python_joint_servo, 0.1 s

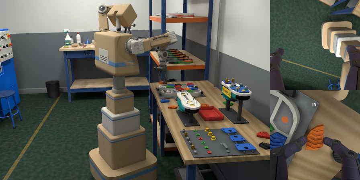R joints 101 2 -115 90 -65 9 88, 377 -83 55, 0 0 -100, 0 100 0, 31, tips 0 -24 146, 0 23 146. L joints -4 146 31 109 -82 58 -138, 286 374 384, 0 0 -100, 0 -100 0, 126, tips 0 75 146, 0 -74 147. Torso joints 488. Base. Camera -857 -1842 649, 46 84 -30, 87 -49 -2
right.servo_j([1.764, 0.032, -2.007, 1.576, -1.136, 0.163, 1.543])
right.gripper.move(0.031)
right.move_thumb(0.000, -0.024, 0.146)
right.move_index(0.000, 0.023, 0.146)
left.servo_j([-0.063, 2.550, 0.533, 1.899, -1.435, 1.015, -2.406])
left.gripper.move(0.126)
left.move_thumb(0.000, 0.075, 0.146)
left.move_index(0.000, -0.074, 0.147)
torso.move(0.488)
base.move(0.000, 0.000, 0.000)

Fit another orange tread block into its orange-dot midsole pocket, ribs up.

right.servo_j([1.803, 0.209, -1.977, 1.827, -1.170, 0.104, 1.673])
right.gripper.move(0.016)
right.move_thumb(0.000, -0.016, 0.143)
right.move_index(0.000, 0.011, 0.143)
left.servo_j([-0.063, 2.550, 0.533, 1.900, -1.435, 1.015, -2.405])
